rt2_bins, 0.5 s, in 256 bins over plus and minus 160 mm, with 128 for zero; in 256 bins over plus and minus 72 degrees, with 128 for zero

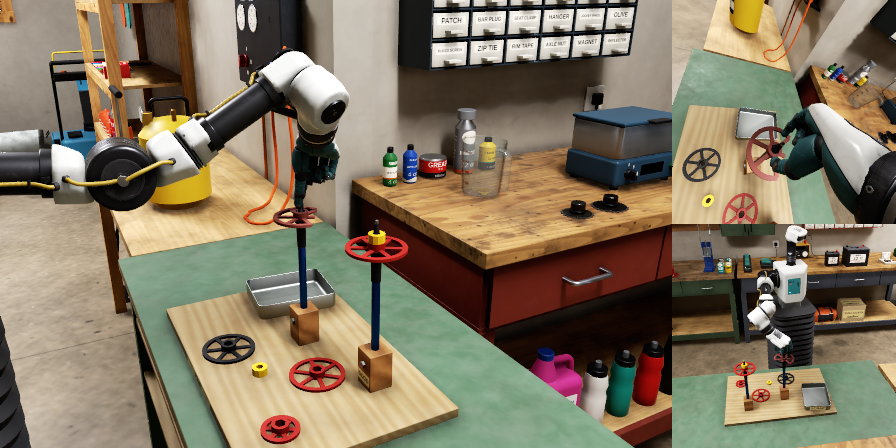R 656 -241 313, -14 10 -98, 62 79 -1, 23, tips 15 20 124, 15 73 125, 7 43 74, -10 40 66, -21 39 59. Base. Camera 129 -1136 650, 52 78 -35, 83 -56 -1

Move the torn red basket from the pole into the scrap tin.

0 127 129 109 128 127 128 194 128 128 128 128 128 128 128 128 128 128 128 128 128 128 128 128 128 128
